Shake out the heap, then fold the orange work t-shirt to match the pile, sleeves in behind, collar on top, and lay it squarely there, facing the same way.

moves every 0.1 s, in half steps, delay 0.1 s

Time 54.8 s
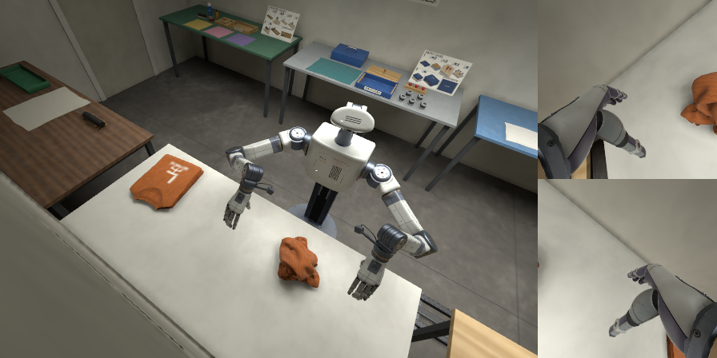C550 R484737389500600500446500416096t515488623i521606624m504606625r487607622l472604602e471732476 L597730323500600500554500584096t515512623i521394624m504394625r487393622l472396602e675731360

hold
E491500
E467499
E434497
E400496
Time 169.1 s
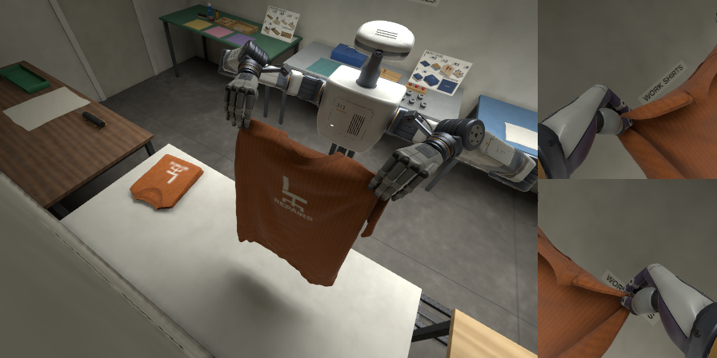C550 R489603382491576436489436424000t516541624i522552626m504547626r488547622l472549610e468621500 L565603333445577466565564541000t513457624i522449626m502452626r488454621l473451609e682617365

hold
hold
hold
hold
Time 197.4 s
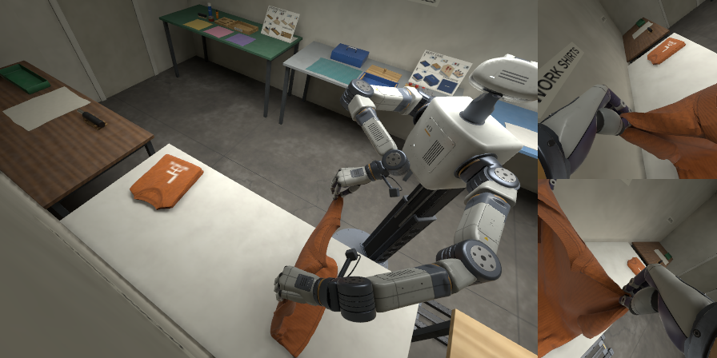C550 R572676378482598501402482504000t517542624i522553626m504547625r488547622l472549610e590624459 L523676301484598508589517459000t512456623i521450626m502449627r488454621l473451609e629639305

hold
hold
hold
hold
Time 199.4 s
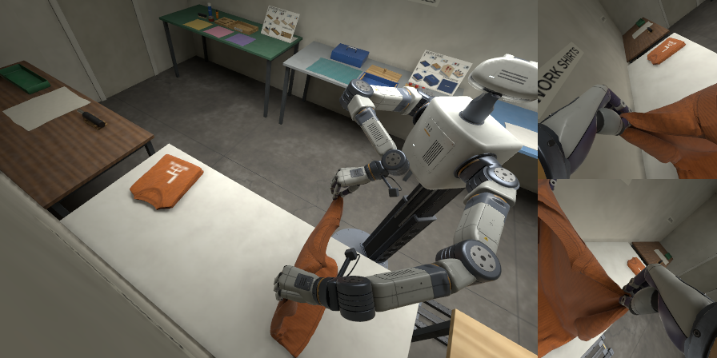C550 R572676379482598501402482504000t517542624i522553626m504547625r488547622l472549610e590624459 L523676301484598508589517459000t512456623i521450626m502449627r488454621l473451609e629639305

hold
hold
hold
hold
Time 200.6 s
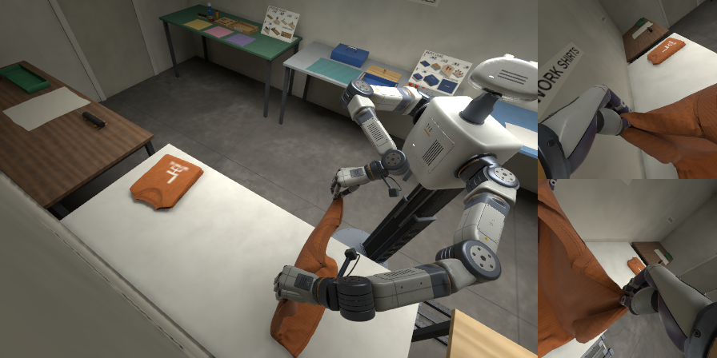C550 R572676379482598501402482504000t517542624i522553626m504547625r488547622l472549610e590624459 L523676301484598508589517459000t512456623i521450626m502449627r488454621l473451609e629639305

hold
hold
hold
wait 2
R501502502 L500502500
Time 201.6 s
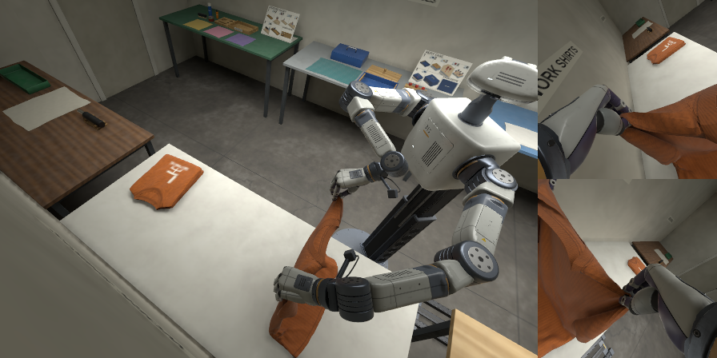C550 R572678379482598501402482504000t517542624i522553626m504547625r488547622l472549610e590626459 L523679301484598507589517459000t512456623i521450626m502449627r488454621l473451609e629641305

R500548500e500546500 L500548500e500546500
R500556500e500550500 L500556500e500550500
R500556500e500552500 L500556500e500552500
R500556500e500554500 L500556500e500554500
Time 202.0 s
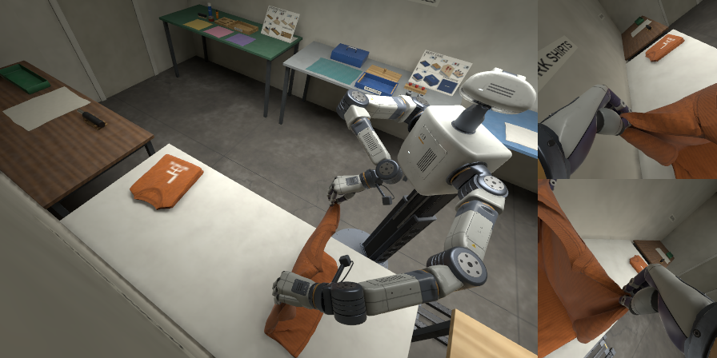C550 R572688379482598501402482505000t517542624i522553626m504547625r488547622l472549610e590634459 L523688301485599507589517459000t512456623i521450626m502449627r488454621l473451609e629650305

R500552500e500552500 L500552500e500552500
R500552500e500552500 L500552500e500552500
R500550500e500552500 L500550500e500550500
R501550502e500550500 L500550500e500550500
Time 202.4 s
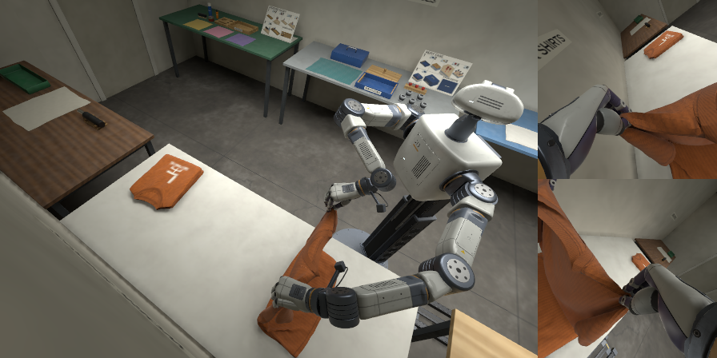C550 R572699379482598501402482504000t517542624i522553626m504547625r488547622l472549610e590644459 L523699301484598508589517459000t512456623i521450626m502449627r488454621l473451609e629660305

R501550502e500548500 L500548500e500550500
R500546500e500548500 L500546500e500548500
R500548500e500548500 L500546500e500548500
R500548500e500548500 L500548500e500548500
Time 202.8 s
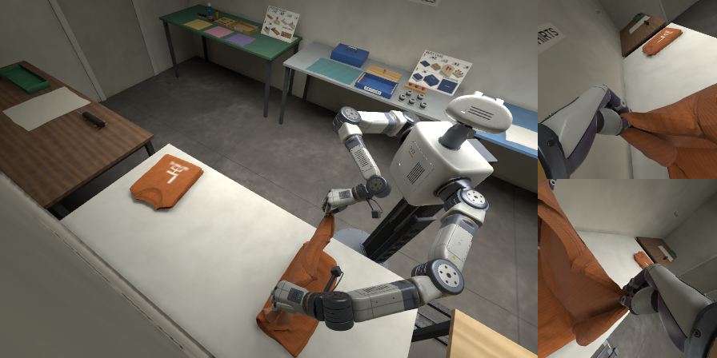C550 R572708379482598501402482504000t517542624i522553626m504547625r488547622l472549610e590654459 L523708301484598508589517459000t512456623i521450626m502449627r488454621l473451609e629670305

R500546500e500546500 L500546500e500548500
R500544500e500546500 L500544500e500546500
R500544500e500546500 L500544500e500544500
R501548502e500548500 L500548500e500546500
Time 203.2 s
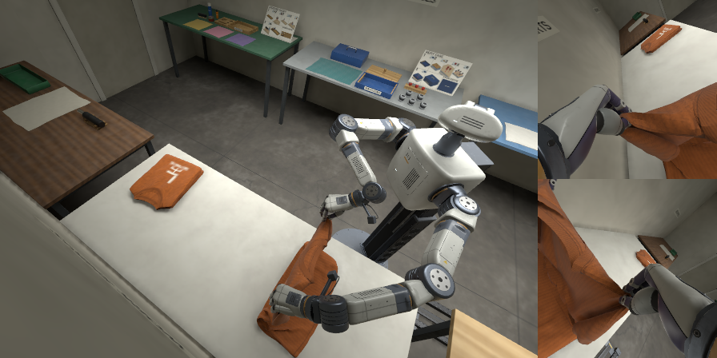C550 R572717379482598501402482504000t517542624i522553626m504547625r488547622l472549610e590663459 L523717301484598508589517459000t512456623i521450626m502449627r488454621l473451609e629679305

R500548500e500548500 L500550500e500548500
R500546500e500546500 L500546500e500546500
R500544500e500544500 L500544500e500546500
R501546502e500546500 L500546500e500546500
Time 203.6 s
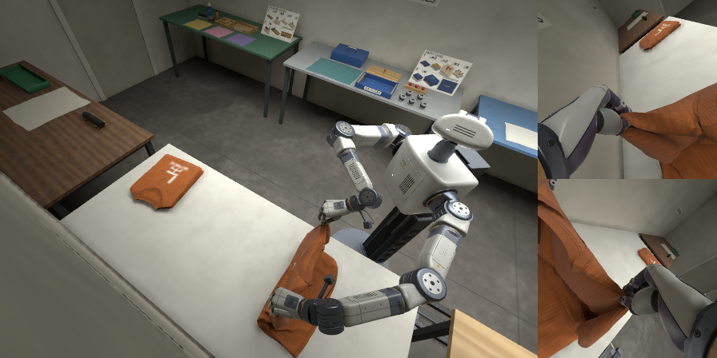C550 R572726379482598501402482504000t517542624i522553626m504547625r488547622l472549610e590672459 L523727301484598508589517459000t512456623i521450626m502449627r488454621l473451609e629688305

R500546500e500546500 L500546500e500546500
R500544500e500546500 L500544500e500546500
R500546500e500546500 L500544500e500546500
R500544500e500544500 L500544500e500544500
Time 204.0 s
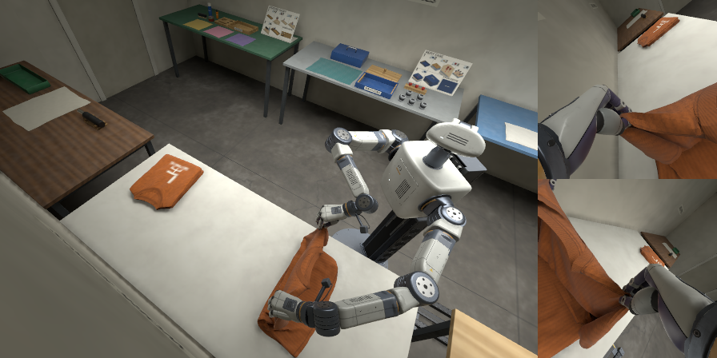C550 R572735379482598501402482504000t517542624i522553626m504547625r488547622l472549610e590681459 L523735301484598508589517459000t512456623i521450626m502449627r488454621l473451609e629697305

R500542500e500542500 L500542500e500542500
R500534500e500538500 L500534500e500538500
R500526500e501534502 L500526500e500532500
R500516500 L500516500e498518501
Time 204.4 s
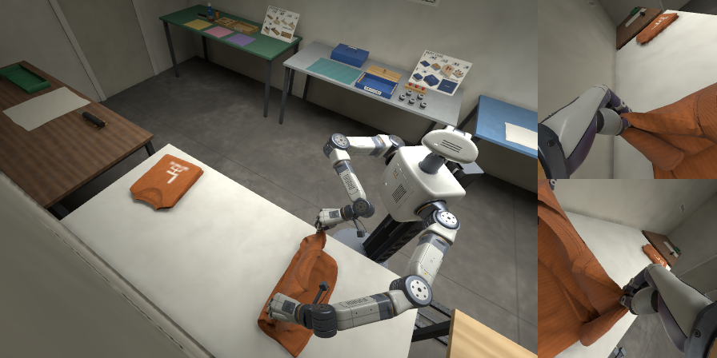C550 R572743379482598501402482504000t517542624i522553626m504547625r488547622l472549610e590690459 L523743301484598508589517459000t512456623i521450626m502449627r488454621l473451609e629706305

Le500512500
hold
hold
hold
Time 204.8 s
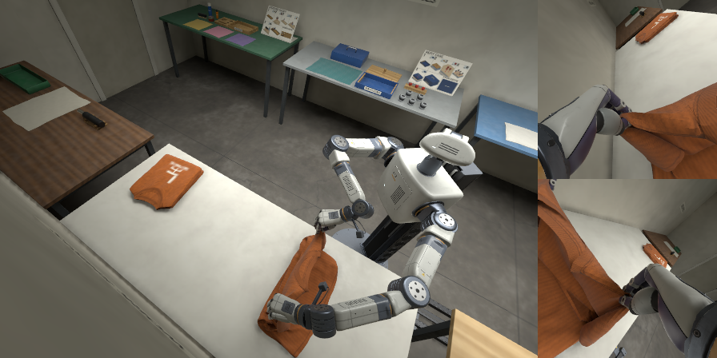C550 R572744379482598501402482504000t517542624i522553626m504547625r488547622l472549610e590692459 L523744301484598507589517459000t512456623i521450626m502449627r488454621l473451609e629708305

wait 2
B501500500
B505496500
L499502498 B512489500
B522482500
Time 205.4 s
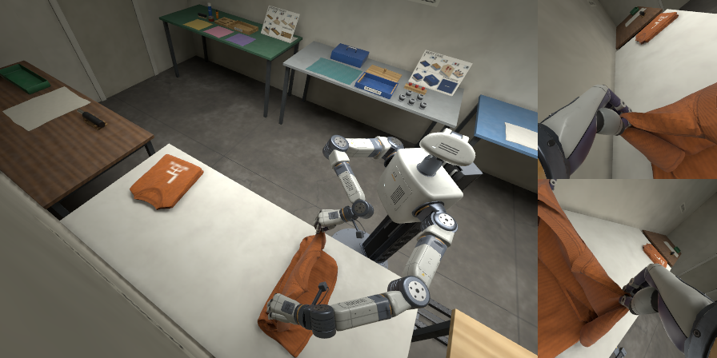C550 R572744379482598501402482504000t517542624i522553626m504547625r488547622l472549610e589692459 L522744301484598508589518459000t512456623i521450626m502449627r488454621l473451609e628708306

B530475499
B536469499
B542465499
B547462500
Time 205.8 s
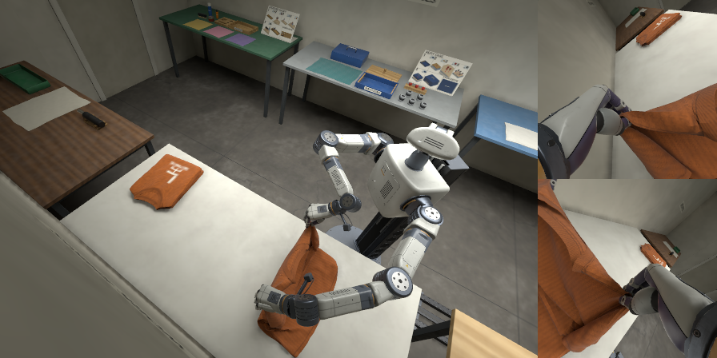C550 R558744388482598501402482505000t517542624i522553626m504547625r488547622l472549610e576692468 L509745310484598508589517459000t512456623i521450626m502449627r488454621l473451609e615709314

B550459500
B552456499
B551457499
B550458499
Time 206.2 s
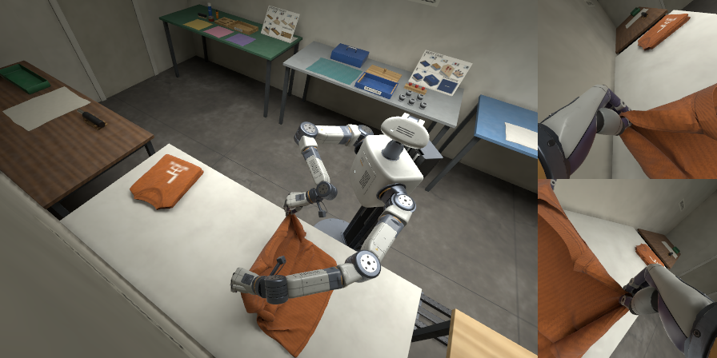C550 R535744402482598501402482505000t517542624i522553626m504547625r488547622l472549610e553692483 L485745325484598508589517459000t512456623i521450626m502449627r488454621l473451609e591708329

B547461500
B543465500
B538469499
B531473499
